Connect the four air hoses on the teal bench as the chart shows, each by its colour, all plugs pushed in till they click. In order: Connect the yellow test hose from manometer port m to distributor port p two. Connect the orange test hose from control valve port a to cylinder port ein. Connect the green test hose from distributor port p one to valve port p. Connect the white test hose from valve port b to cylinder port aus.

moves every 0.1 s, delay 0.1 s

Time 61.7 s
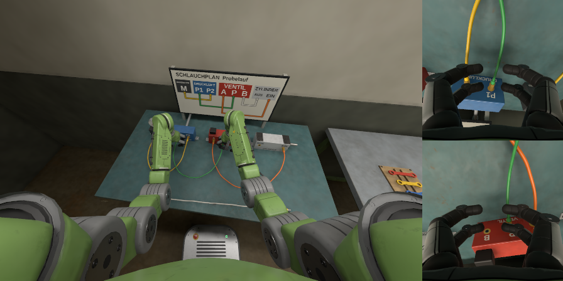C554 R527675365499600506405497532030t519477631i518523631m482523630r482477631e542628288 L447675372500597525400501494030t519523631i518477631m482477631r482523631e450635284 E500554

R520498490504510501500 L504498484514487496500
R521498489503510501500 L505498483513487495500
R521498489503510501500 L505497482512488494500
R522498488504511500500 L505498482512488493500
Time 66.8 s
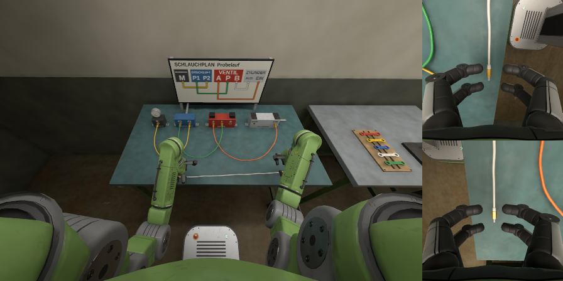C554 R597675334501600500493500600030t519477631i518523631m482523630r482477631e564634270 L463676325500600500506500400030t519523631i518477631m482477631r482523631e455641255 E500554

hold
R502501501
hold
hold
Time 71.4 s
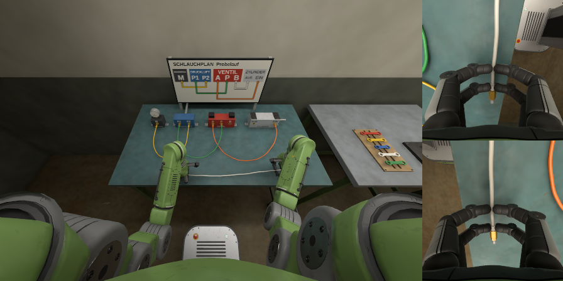C554 R595682333500600500494500600001t519490631i518508631m482511630r482490630e561637266 L464682325500600500506500400001t519509631i518492631m482490630r482510630e453644252 E500554

R499464500500500500500t499507496i500490494m500493496r500508495 L500464500
R499474500i500488493m500491495r500509494 L499474499
R499487499t500508495i500487493m500490495r500510494e501488501 L499486500e500490501
Rt500509494i500486492m500489494r500511494
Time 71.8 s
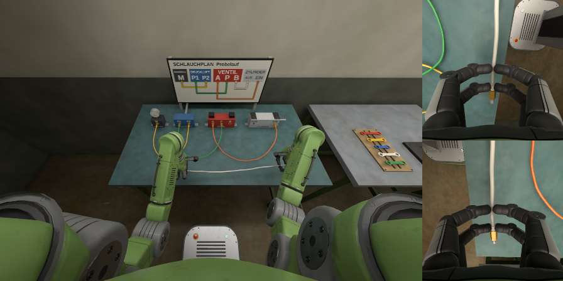C554 R595669334500600500494500600001t518491631i518508631m482511629r482490630e562632268 L464669325500600500506500400001t519509631i518492631m482490630r482510630e453635254 E500554

hold
hold
hold
hold
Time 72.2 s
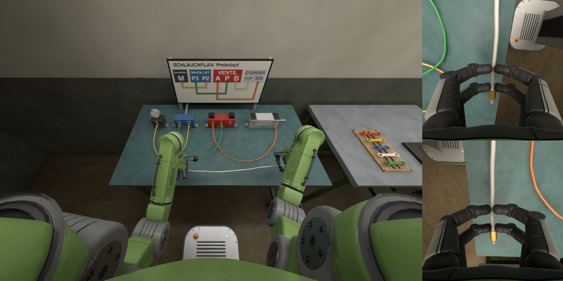C554 R595669334500600500494500600001t518491631i518508631m482510629r482490630e562631268 L464670325500600500506500400001t519509631i518492631m482490630r482510630e453635254 E500554

L499499498
R500499499
L499499499
L499499499
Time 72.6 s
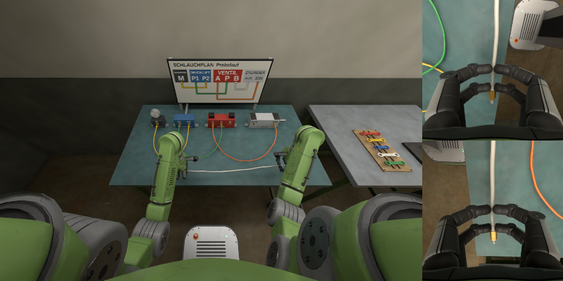C554 R595669334500600500494500600001t518491631i518508631m482510629r482490630e562631268 L464669325500600500506500400001t519509631i518492631m482490630r482510630e453635254 E500554

hold
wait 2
B501500499
B503499499
B504499498
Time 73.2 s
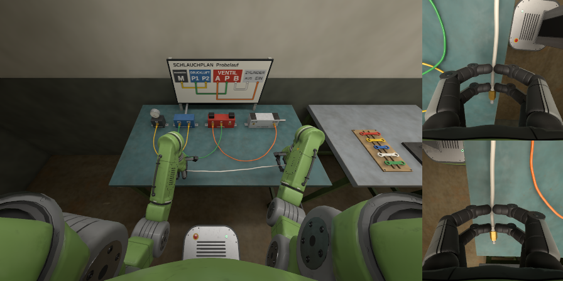C554 R595669334500600500494500600001t518491631i518508631m482510629r482490630e562631268 L464669325500600500506500400001t519509631i518492631m482490630r482510630e453635254 E500554

B505498497
B507498496
B508498496
B508498496
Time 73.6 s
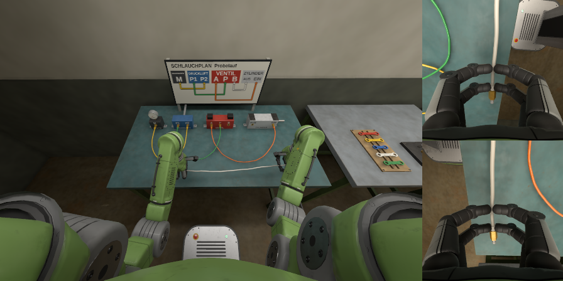C554 R595669334500600500494500600001t518491631i518508631m482510629r482490630e562631268 L464669325500600500506499400001t519509631i518492631m482490630r482510630e453635255 E500554

B509497495
B509497495
B510497495
B510497495
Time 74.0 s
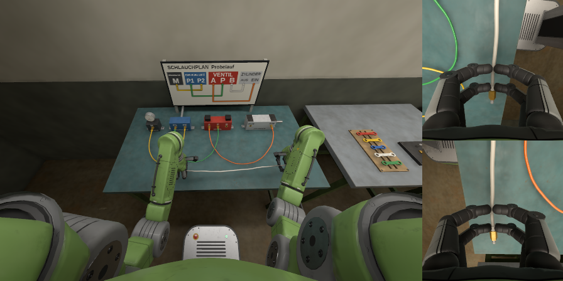C554 R595669334500600500494500600001t518491631i518508631m482510629r482490630e562631268 L464669325500600500506500400001t519509631i518492631m482490630r482510630e453635254 E500554

B510497495
B509497495
B508497495
B507498496
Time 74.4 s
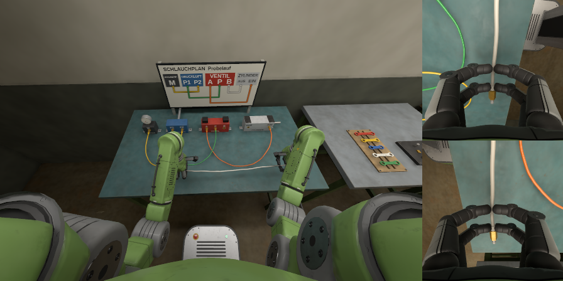C554 R595669333500600500494500600001t518491631i518508631m482510629r482490630e562631268 L464669325500600499506499400001t519509631i518492631m482490630r482510630e453634254 E500554

B507498497
B506498497
B504499498
B503499498
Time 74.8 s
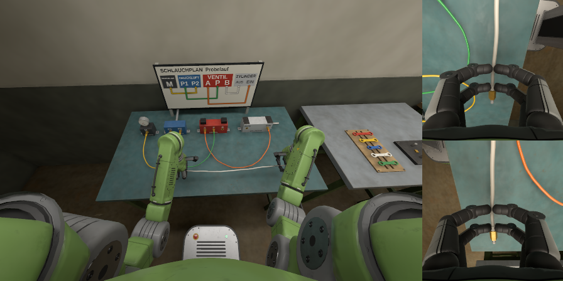C554 R595669333500600500494500600001t518491631i518508631m482510629r482490630e562631268 L464669325500600500506500400001t519509631i518492631m482490630r482510630e453634254 E500554

hold
hold
B501500500
B503499499
